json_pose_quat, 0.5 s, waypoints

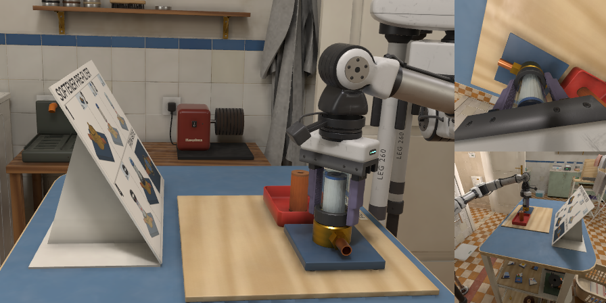R 824 -101 75, 0 -1 -100, -29 -96 1, 58. Base. Camera 1633 107 371, -87 -43 -24, -45 89 3
{"arm": {"position": [0.824, -0.101, 0.075], "rotation": [0.003, 0.989, -0.146, -0.001], "gripper": 0.058}, "base": [0.000, 0.000, 0.000]}

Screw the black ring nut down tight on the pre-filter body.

{"arm": {"position": [0.824, -0.100, 0.075], "rotation": [0.007, 0.987, -0.158, 0.001], "gripper": 0.080}}
